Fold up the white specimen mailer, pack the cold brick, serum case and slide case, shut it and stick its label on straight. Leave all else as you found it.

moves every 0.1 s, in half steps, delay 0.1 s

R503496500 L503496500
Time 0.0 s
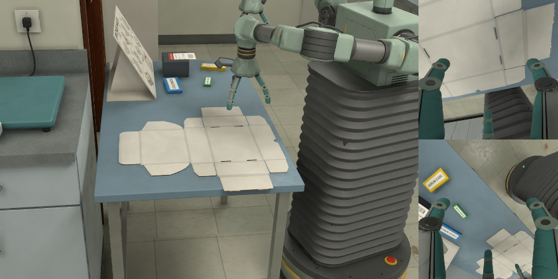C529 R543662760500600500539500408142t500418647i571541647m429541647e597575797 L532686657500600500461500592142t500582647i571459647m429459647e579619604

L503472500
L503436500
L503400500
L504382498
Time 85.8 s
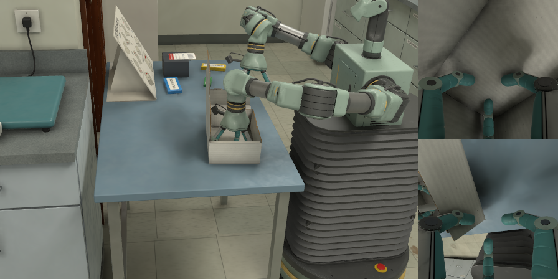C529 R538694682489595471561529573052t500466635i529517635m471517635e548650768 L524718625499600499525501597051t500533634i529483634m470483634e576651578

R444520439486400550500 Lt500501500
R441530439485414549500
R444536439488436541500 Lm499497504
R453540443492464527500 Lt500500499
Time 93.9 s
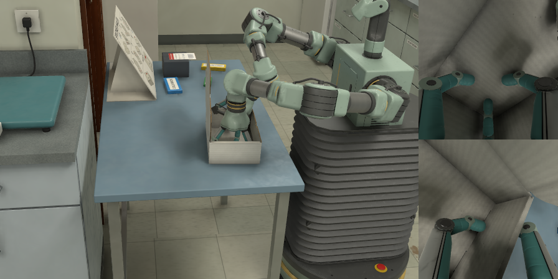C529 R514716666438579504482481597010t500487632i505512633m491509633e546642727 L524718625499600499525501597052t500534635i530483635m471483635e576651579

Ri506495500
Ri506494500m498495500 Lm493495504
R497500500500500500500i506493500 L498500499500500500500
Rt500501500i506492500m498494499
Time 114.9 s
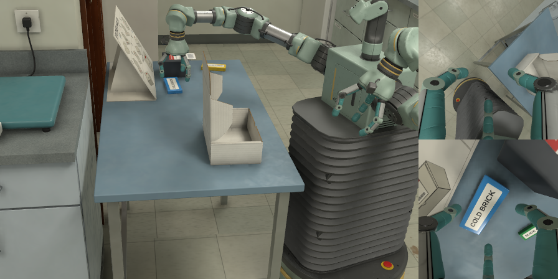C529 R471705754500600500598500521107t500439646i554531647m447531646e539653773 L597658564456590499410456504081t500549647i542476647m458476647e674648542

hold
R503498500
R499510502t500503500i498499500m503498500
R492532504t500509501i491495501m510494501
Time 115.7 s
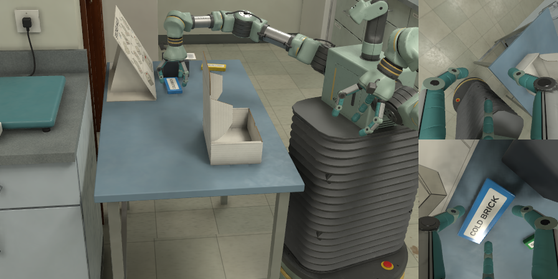C529 R469713755500600500598500521091t500446647i546527647m455526647e538657772 L597658564456590499410456504081t500549647i542476647m458476647e674648542

R503522502
hold
hold
hold
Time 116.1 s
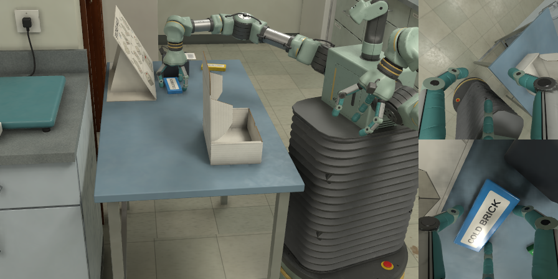C529 R469716755500600500598500521098t500443647i549529647m451528647e538658773 L597658564456590499410456504081t500549647i542476647m458476647e674648542

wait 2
Rt500505500i497498500m504498500
hold
Ri496498500m504498500
Rt500502500i496498500m504498500
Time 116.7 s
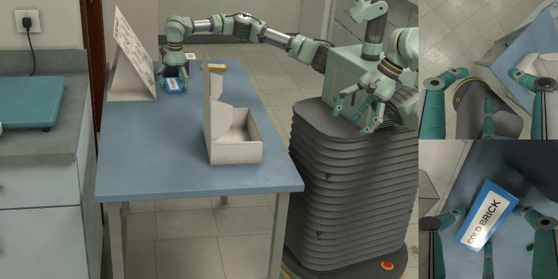C529 R469716755500600500598500521090t500448647i547528647m455526647e538658773 L597658564456590499410456504081t500549647i542476647m458476647e674648542

Ri496497500m504498500
Rt500502500i496497500m504497500
Rt500504500i496497500m504497500
Rt500504500i496498500m504497500
Rt500505500i496498500m504497500
Rt500499500i496498500m499500500
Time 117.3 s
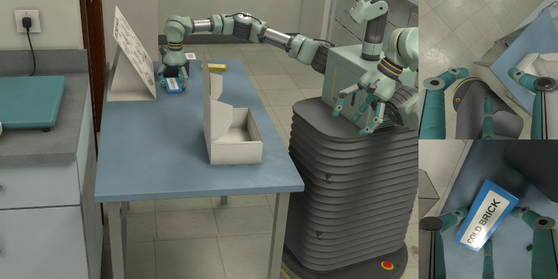C529 R469716755500600500598500521082t500450647i542525647m458524647e538658773 L597658564456590499410456504081t500549647i542476647m458476647e674648542

Ri496497500m499500500
Ri496497500
Ri496497500
Ri496497500
Ri496497500
Ri496497500
Ri496497500
Ri496497500
Rt500503499m504498499
Rt500509499i490494498m511494498
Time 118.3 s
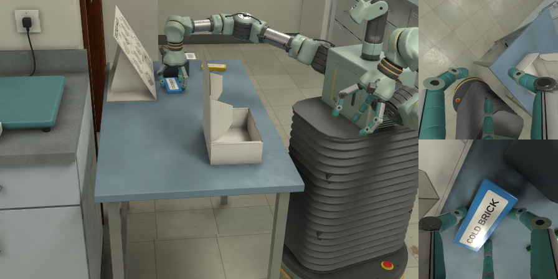C529 R469716755500600500598500521080t500449647i539523647m458524647e538658773 L597658564456590499410456504081t500549647i542476647m458476647e674648542

Rt500515498i484490496m517490497
Rt500515498i484489496
Rt500519497i487488496m512489497
Ri492488497m507489498
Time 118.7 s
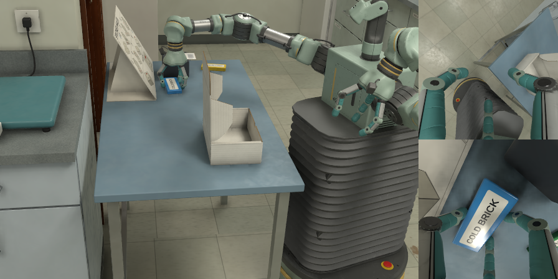C529 R469716755500600500598500521066t500451646i529521645m469522646e538658773 L597658564456590499410456504081t500549647i542476647m458476647e674648542

Rt500518497i493487497
Ri494486497m505488497
hold
Ri495486497m504487497
hold
Ri496485497m503487498
R501498498
hold
Ri497485497m502487498
hold
Rm501487498
R503498500
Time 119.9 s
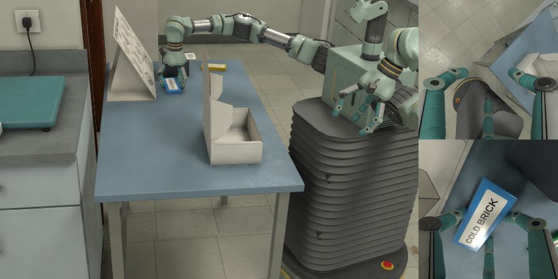C529 R469716755500600500598500521066t500449646i529519645m469520645e538659773 L597658564456590499410456504081t500549647i542476647m458476647e674648542

hold
R504490498
R509456495
R518418486i498486498
R541400463
R566410440500502500500
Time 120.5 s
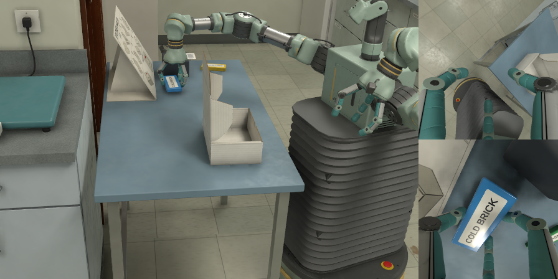C529 R470709753500600499598500521066t500449646i529519645m469519645e539654773 L597658564456590499410456504081t500549647i542476647m458476647e674648542

R588432422
R599448415
R602456410500502500500
R604458408
